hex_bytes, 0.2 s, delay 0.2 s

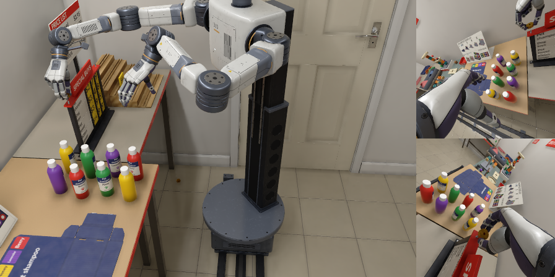R -582 772 1310, 0 100 0, -10 1 -99, 20, tips 16 30 124, 24 65 125, 7 65 125, -10 43 56, -22 41 51. L -267 708 1179, 0 100 0, 86 0 52, 96, tips 15 12 123, 21 -106 124, 4 -106 125, -13 -107 122, -28 -104 102. Base. Camera 1855, -1 61 79, 100 2 0

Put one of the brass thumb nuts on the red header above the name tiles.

800800800800800800F1E800800800800800800800800800800800800800800800800800800800800800000800800800800800800800800800800800800800800800800800800
